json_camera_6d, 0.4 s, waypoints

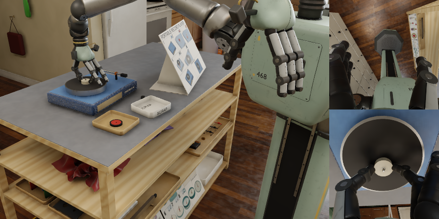R -334 -129 1285, 2 90 43, 90 17 -40, 31, tips 0 -26 144, 23 91 139, 0 22 146, -23 91 138. L 176 -70 579, -3 89 45, -58 -38 72, 126, tips 0 76 145, 23 -74 147, 0 -74 147, -23 -74 147. Camera 573, 3 -89 -45
{"right": {"position": [-0.334, -0.129, 1.285], "rotation": [0.440, -0.393, 0.807, 0.898, 0.175, -0.404], "gripper": 0.031, "thumb": [0.000, -0.026, 0.144], "index": [0.023, 0.091, 0.139], "middle": [0.000, 0.022, 0.146], "ring": [-0.023, 0.091, 0.138]}, "left": {"position": [0.176, -0.070, 0.579], "rotation": [-0.816, 0.242, -0.525, -0.578, -0.381, 0.722], "gripper": 0.126, "thumb": [0.000, 0.076, 0.145], "index": [0.023, -0.074, 0.147], "middle": [0.000, -0.074, 0.147], "ring": [-0.023, -0.074, 0.147]}}

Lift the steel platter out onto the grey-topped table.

{"right": {"position": [-0.332, -0.159, 1.270], "rotation": [0.440, -0.392, 0.808, 0.898, 0.175, -0.404], "gripper": 0.016, "thumb": [0.000, -0.001, 0.134], "index": [0.023, 0.085, 0.142], "middle": [0.000, -0.014, 0.127], "ring": [-0.023, 0.084, 0.143]}, "left": {"position": [0.177, -0.070, 0.579], "rotation": [-0.815, 0.242, -0.526, -0.579, -0.382, 0.721], "gripper": 0.126, "thumb": [0.000, 0.076, 0.145], "index": [0.023, -0.074, 0.147], "middle": [0.000, -0.074, 0.147], "ring": [-0.023, -0.074, 0.147]}}
